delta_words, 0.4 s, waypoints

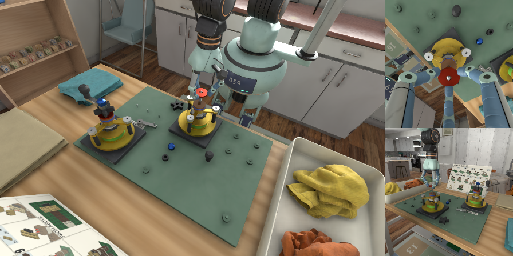R 57 367 483, 0 100 0, -100 0 10, 38, tips 0 -27 146, 24 13 146, -23 13 146. Base. Camera 553, 6 75 66, 100 -8 0

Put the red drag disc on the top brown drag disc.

R right 1 down 22 tipaway 0 close 15t500509497i489493495m513493495 B500500500
